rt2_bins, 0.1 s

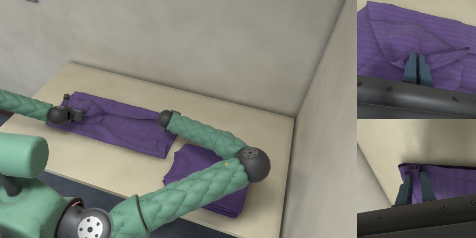R 804 -255 29, 64 -1 -77, -77 1 -64, 16. L 711 240 36, 81 -1 -59, -1 -100 0, 4. Base. Camera -267 -603 1192, 68 21 -71, 33 -94 3

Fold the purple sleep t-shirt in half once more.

0 128 128 128 128 128 128 201 128 128 128 128 128 128 214 128 128 128
